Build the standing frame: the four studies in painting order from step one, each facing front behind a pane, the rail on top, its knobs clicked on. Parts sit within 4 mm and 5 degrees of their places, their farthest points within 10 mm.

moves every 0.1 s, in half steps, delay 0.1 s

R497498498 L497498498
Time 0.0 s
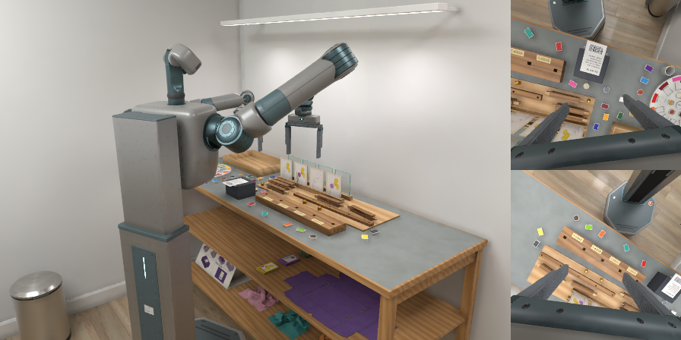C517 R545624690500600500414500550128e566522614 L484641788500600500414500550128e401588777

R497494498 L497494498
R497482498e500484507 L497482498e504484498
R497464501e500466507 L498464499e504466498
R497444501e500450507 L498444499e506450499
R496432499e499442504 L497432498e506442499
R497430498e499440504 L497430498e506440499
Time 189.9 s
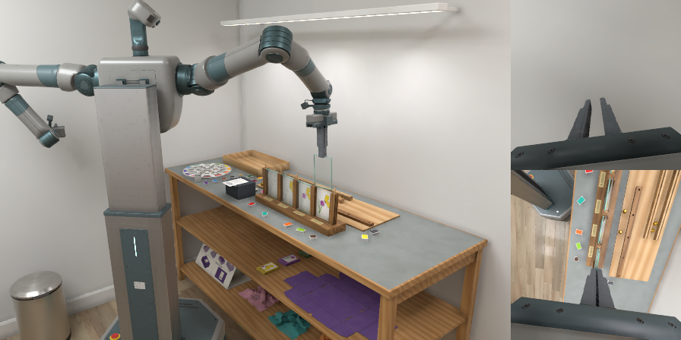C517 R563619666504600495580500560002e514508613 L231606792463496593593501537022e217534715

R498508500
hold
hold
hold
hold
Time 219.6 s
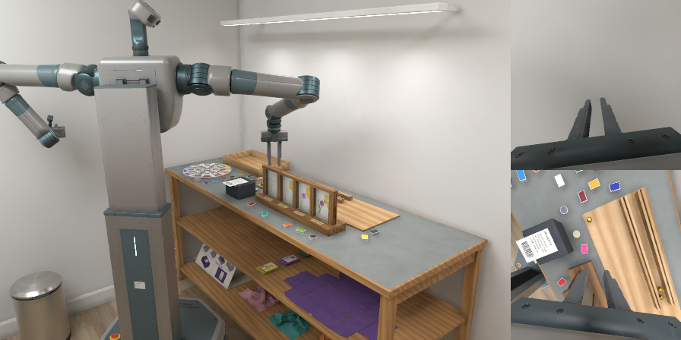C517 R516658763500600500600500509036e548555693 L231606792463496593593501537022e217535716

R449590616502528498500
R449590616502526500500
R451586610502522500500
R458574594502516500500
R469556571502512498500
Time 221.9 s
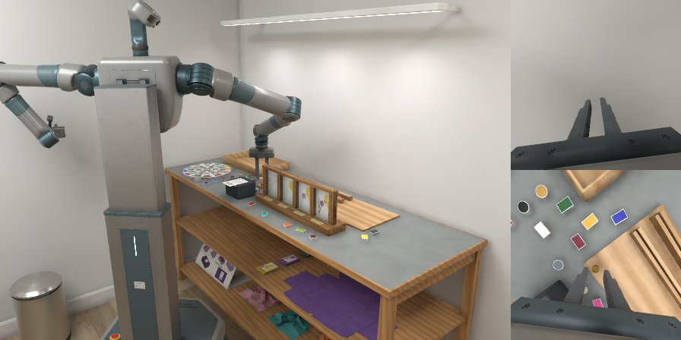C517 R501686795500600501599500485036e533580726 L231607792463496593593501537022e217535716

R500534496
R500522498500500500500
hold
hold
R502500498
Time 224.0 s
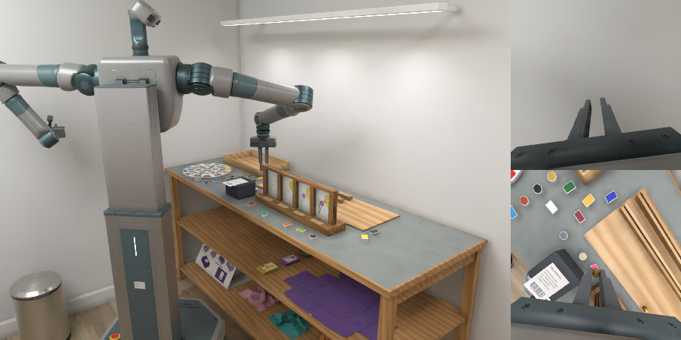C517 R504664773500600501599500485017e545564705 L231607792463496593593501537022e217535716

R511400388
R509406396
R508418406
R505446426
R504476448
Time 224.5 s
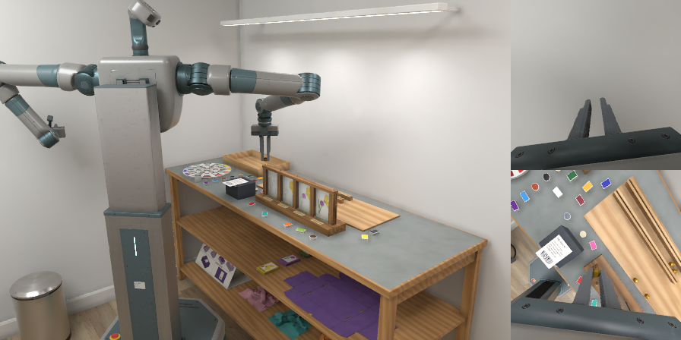C517 R506645752500600501599500485017e549549684 L231606792463496593593501537022e217535716

R501504472
R501520486
R500520494
hold
hold
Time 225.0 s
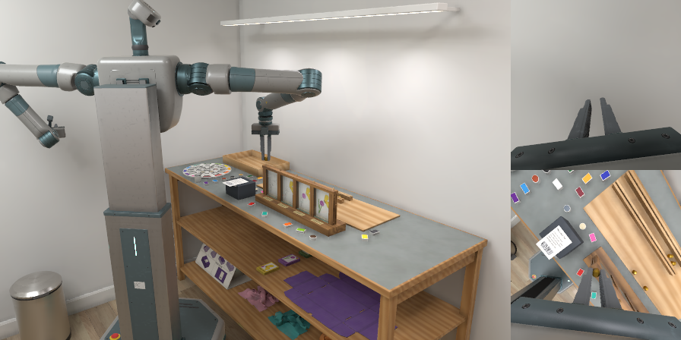C517 R506644746500600500599500485017e549546679 L231607792463496593593501537022e217535716

hold
hold
hold
R500500498
R502504496
R502508494
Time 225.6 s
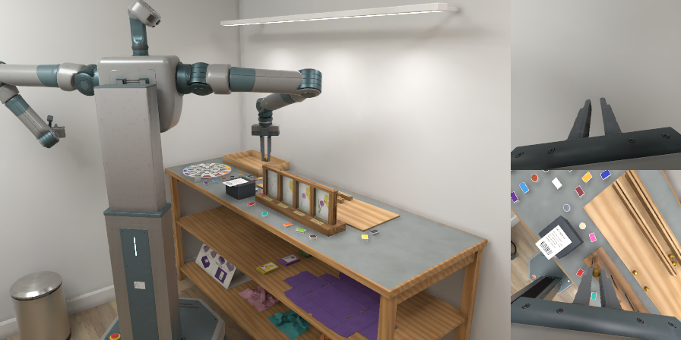C517 R506645746500600500599500485017e549546679 L231607792463496593593501537022e217535716

R502510494
R502510494
hold
R500506496
R500508498
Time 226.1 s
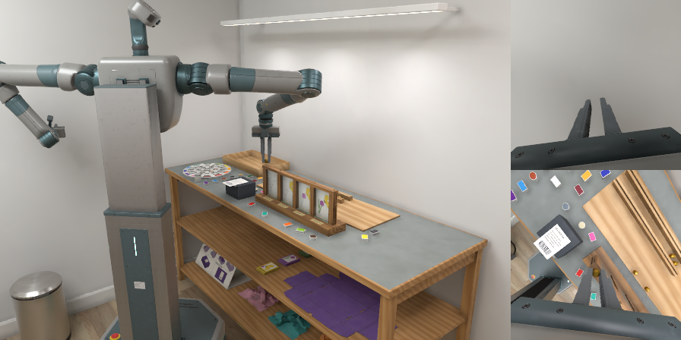C517 R507647745500600500599500485017e549547679 L231607792463496593593501537022e217535716

R498512498
R498514498
R498518498
R500524496
R500526496
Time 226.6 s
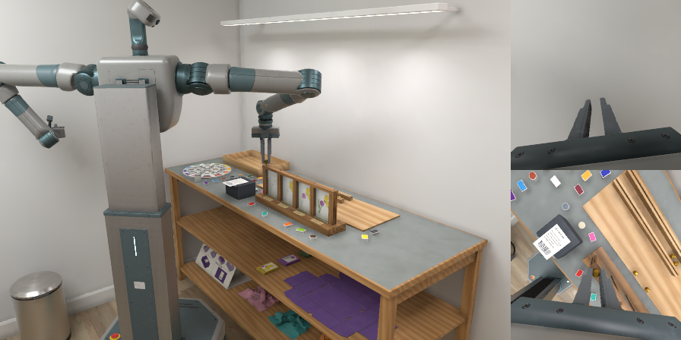C517 R506647745500600501599500485017e549547679 L230607792463496593593501537022e217535716

R504520496
R504518496
R504522494
R504528494
R506530494
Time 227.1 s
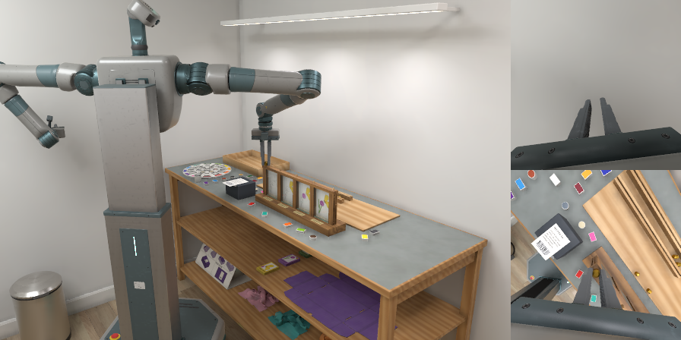C517 R506650745500600501599500485017e549548680 L230607792463496593593501537022e217535716

R506530494
R504502500500500500500
hold
hold
hold
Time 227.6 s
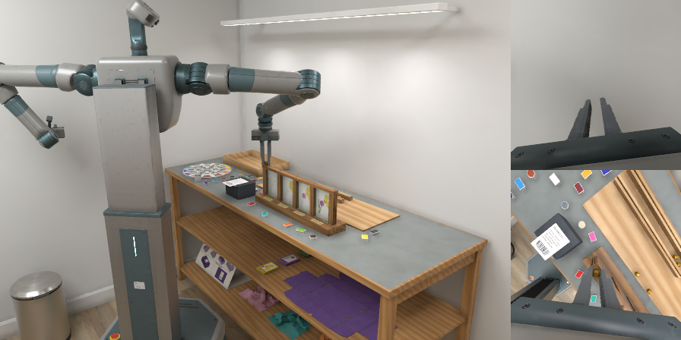C517 R506651745500600501599500485017e549548680 L230607792463496593593501537022e217535716

R502502498
hold
hold
R500502498498502500500
R500502498498502500519
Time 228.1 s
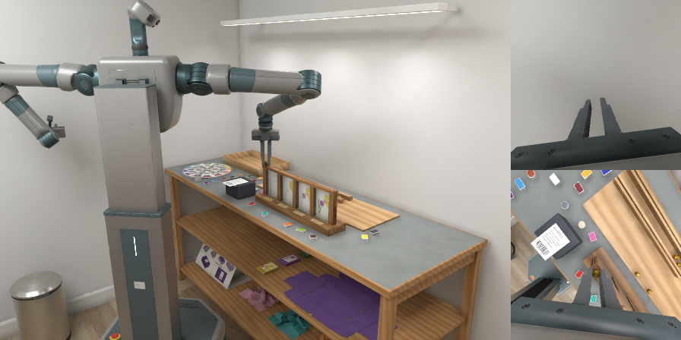C517 R506650745500600501599500485017e549548680 L230607792463496593593501537022e217535716

hold
R500502498500500500500
hold
R500500498
R502482496
R508460494
R537438484
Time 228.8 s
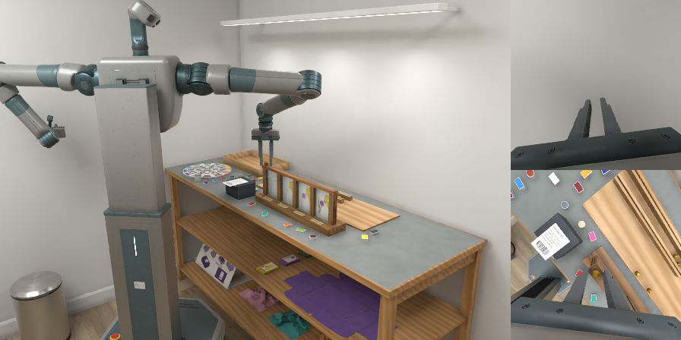C517 R506650745500600500599500484036e549548680 L231607792463496593593501537022e217535716

R569428469
R602436457
R622456449
R622504449
R612552453
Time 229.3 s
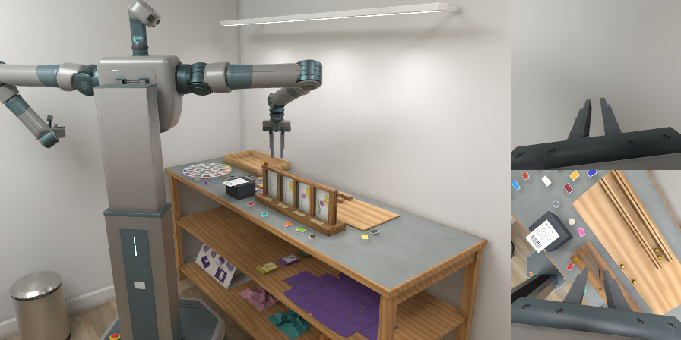C517 R522639739500600500599500484036e548537667 L231606792463496593593501537022e217535716

R594596460
R580620468
R569632471
R565636473
R563636471
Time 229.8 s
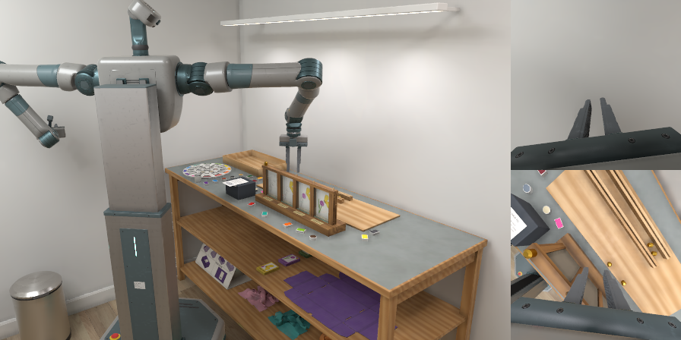C517 R539658732499600500599501484036e548537666 L231606792463496593593501537022e217535716

R561632473
R551614474
R539588482
R525554487
R512528493
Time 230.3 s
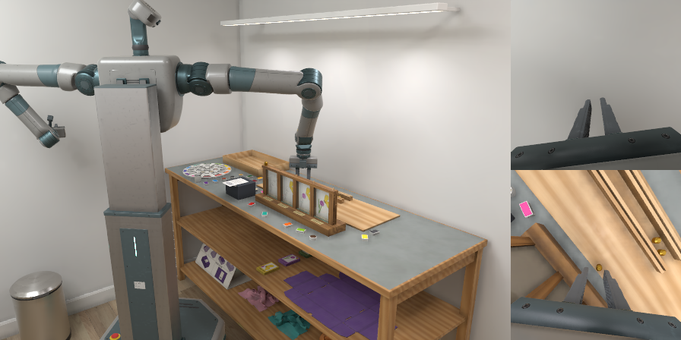C517 R550681728499600500599501484036e549547674 L231606792463496593593501537022e217535716

hold
hold
R500498498
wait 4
R498498498
hold
hold
hold
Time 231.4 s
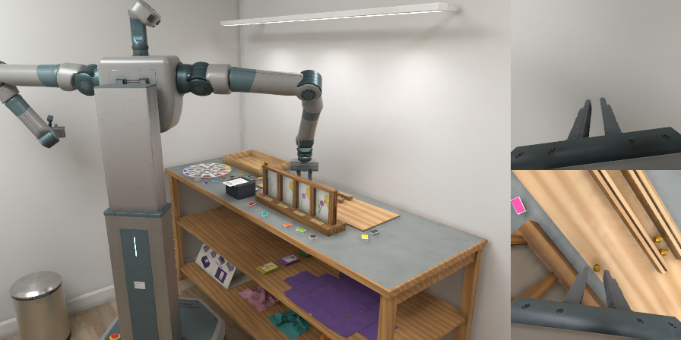C517 R551684727500600500599500484036e549549675 L231606792463496593593501537022e217535716

R500514500
R502528500
R504542500
R504544500
R502542500
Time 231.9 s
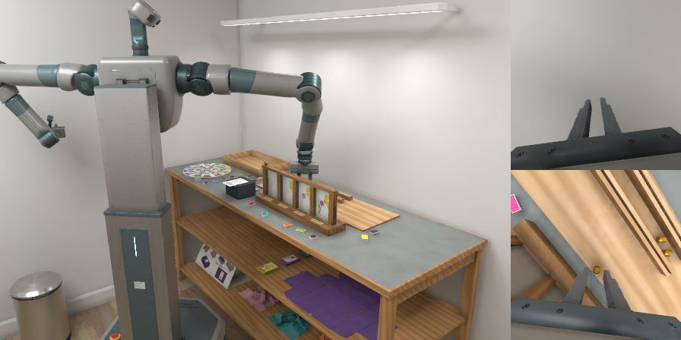C517 R551688728500600500599500484036e549551677 L231607792463496593593501537022e217535716

R500534498
R500522498
hold
hold
hold
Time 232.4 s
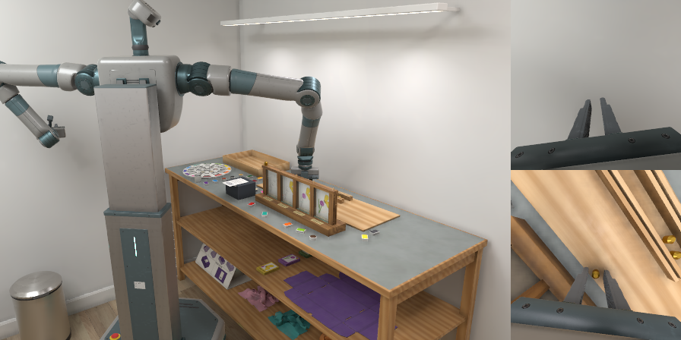C517 R551693728500600500599500484036e548555680 L231606792463496593593501537022e217535716

R498500498500500498464
hold
hold
R500498498500500500500
R500496498
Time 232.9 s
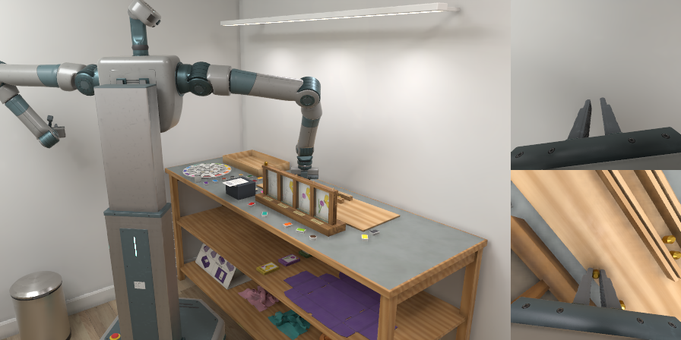C517 R551693728501600500599499484017e548555680 L231606792463496593593501537022e217535716

R500480498
R498458498
R496424492
R491394482
R487374471
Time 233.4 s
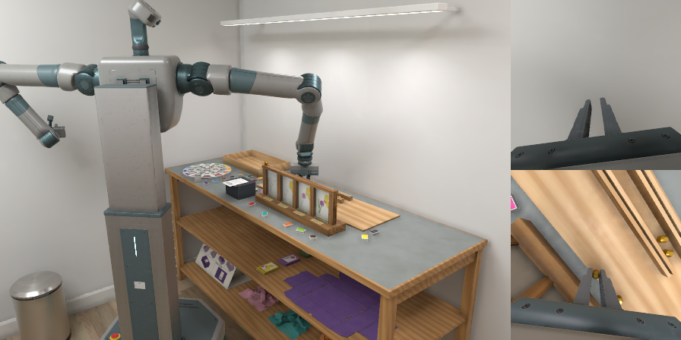C517 R551687727501600500599499484017e549552678 L231606792463496593593501537022e217535716

R484366465e492408416
R482364459
R480364457
R478364455
R478368455e468418412
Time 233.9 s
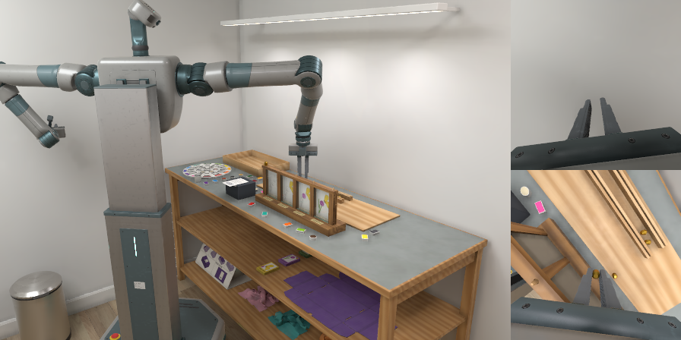C517 R548661720501600500599499484017e547534662 L231606792463496593593501537022e217535716

R473380441e460420408
R465400424
R462434412
R460466412
R469496431
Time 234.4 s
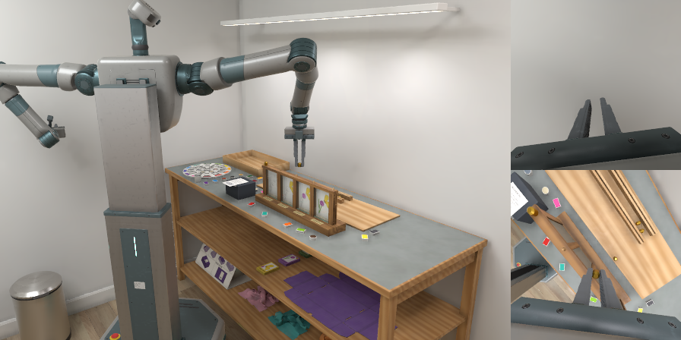C517 R543641707501600500599499484017e539518645 L231607792463496593593501537022e217535716

R480516453
R491528476
R496532490
R498524496
hold
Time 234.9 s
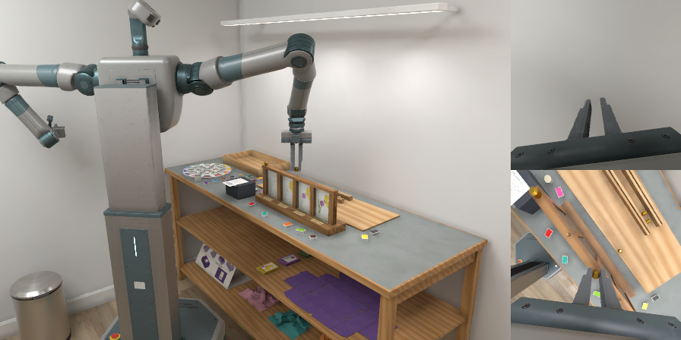C517 R539644700500600500599500484017e537515641 L231606792463496593593501537022e217535716

hold
hold
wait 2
R500500500
hold
hold
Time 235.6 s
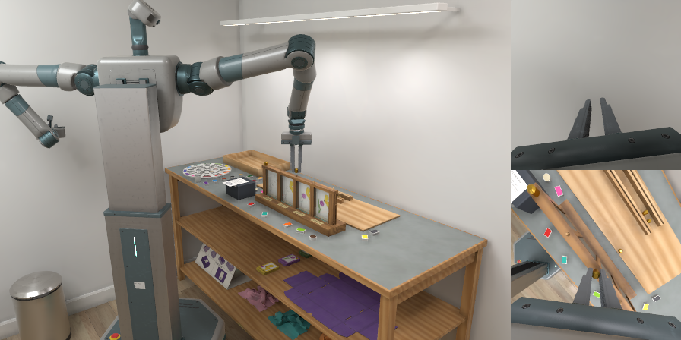C517 R539645700500600500599500484017e537516642 L231606792463496593593501537022e217535716

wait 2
R500504498
R500508496
R500512496
R500514496
R500514498
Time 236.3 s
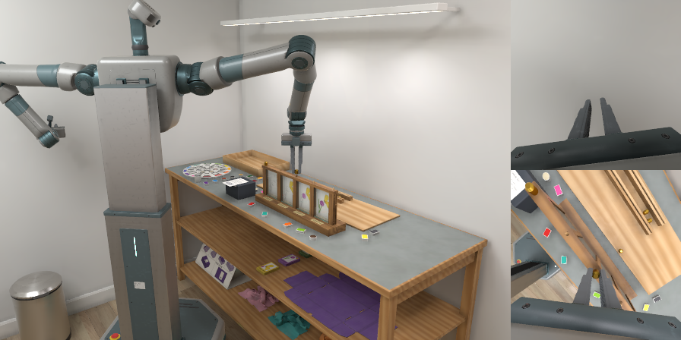C517 R539647700500600500599500484017e538516643 L231606792463496593593501537022e217535716

R500514498
R500514500
R500516500
R498516498
R498516498
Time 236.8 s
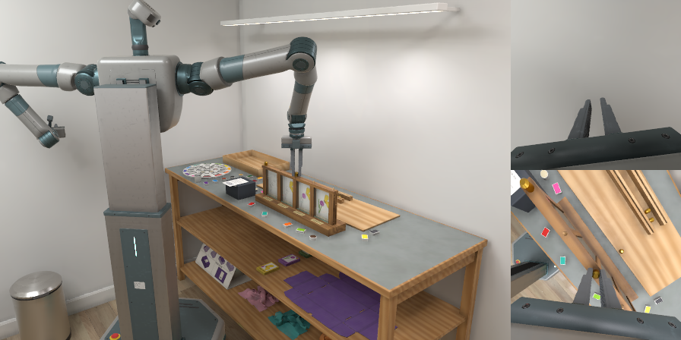C517 R539650700500600500599500484017e539518644 L231606792463496593593501537022e217535716

R498518496
R498522496
R500526498
R500528498
R500528498
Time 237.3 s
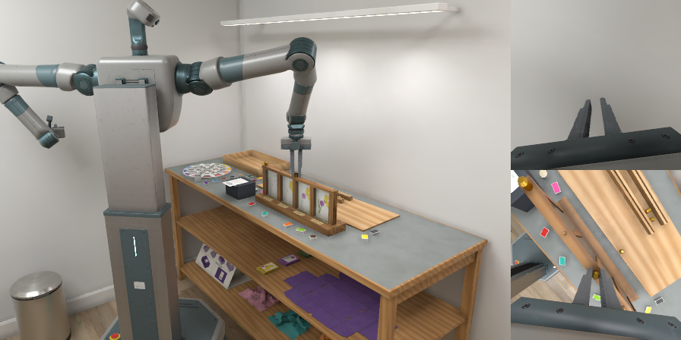C517 R539651700501600500599499484017e539518645 L230607792463496593593501537022e217535716

hold
R504502500
hold
R504502500
hold
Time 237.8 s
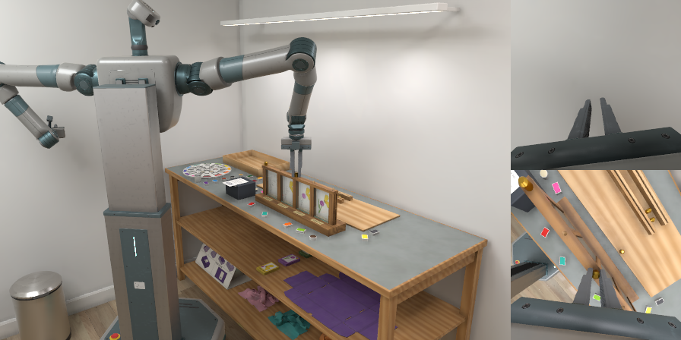C517 R539651700500600500599500484017e539518645 L231607792463496593593501537022e217535716

hold
R500502498
hold
hold
R500502498500500500519
hold
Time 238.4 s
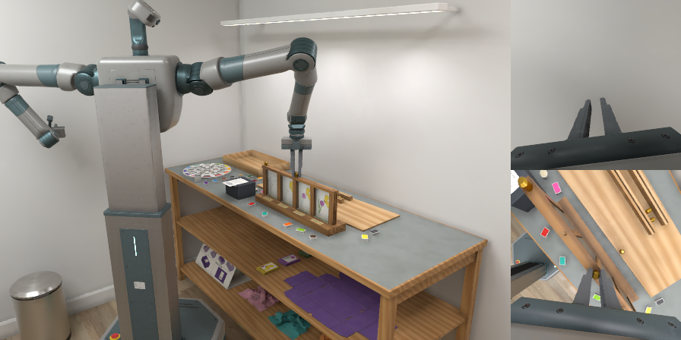C517 R539651700500600500599500484017e539518645 L231606792463496593593501537022e217535716

R498502498
hold
R498496498
R500478500
R512460509500502500500
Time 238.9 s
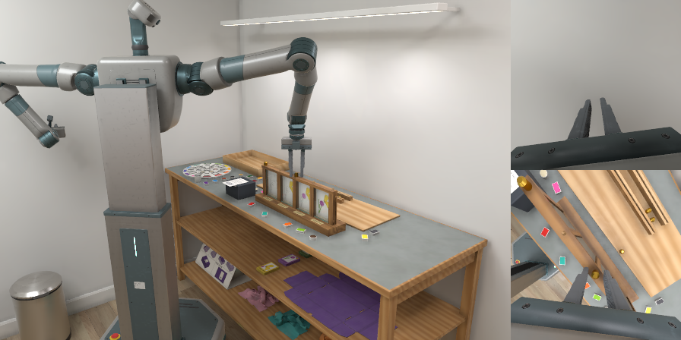C517 R539650700500600500599500484036e539518645 L231606792463496593593501537022e217535716

R539454534500510500500
R567462561500520500500
R592478584500528500500
R606496595500534500492
R610516599500538500500
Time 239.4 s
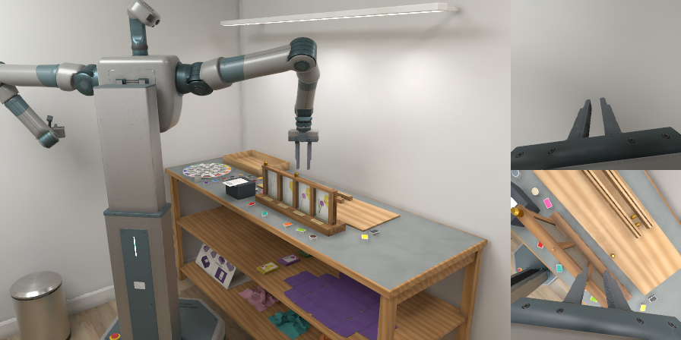C517 R549644709500600500597500474035e539518646 L230606792463496593593501537022e217535716

R608532597500542500500
R598550588502544498500
R591566580502548498500
R581586574502548498500
R577600569500548498500
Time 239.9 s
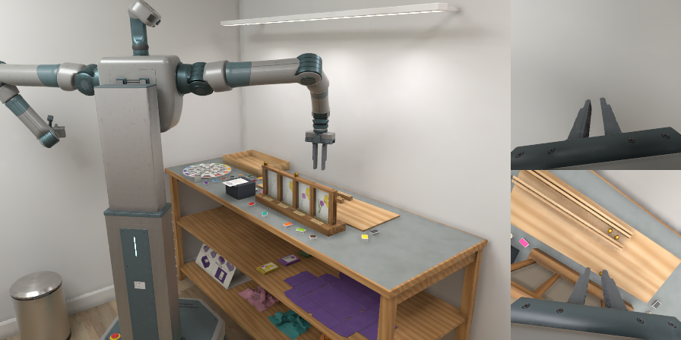C517 R569652727499600500585501448028e546532661 L231606792463496593593501537022e217535716

R575610565500544498500
R575614563500542496500
R573612561500538496500
R568604557500534496500
R556586547500526496500e484586595
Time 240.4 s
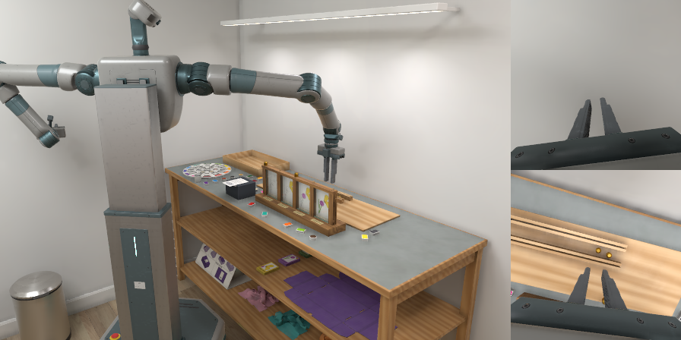C517 R584673740499600500566501425028e549551681 L231606792463496593593501537022e217535716

R541564534500516496500
R525536519500508496500
hold
R504504500500502498500
hold
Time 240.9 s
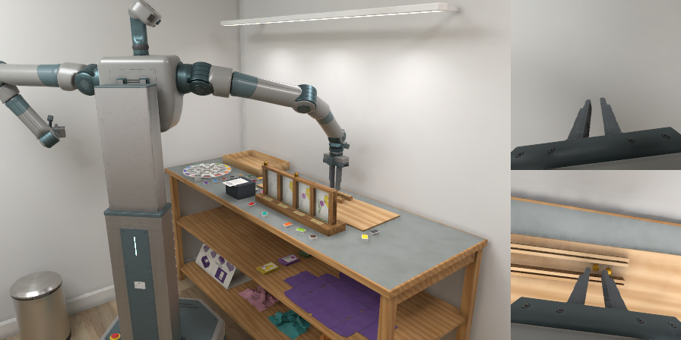C517 R591683746500600500559500419028e546564695 L231606792463496593593501537022e217535716

hold
hold
R500514498
R498528498
R498540498
R496544498
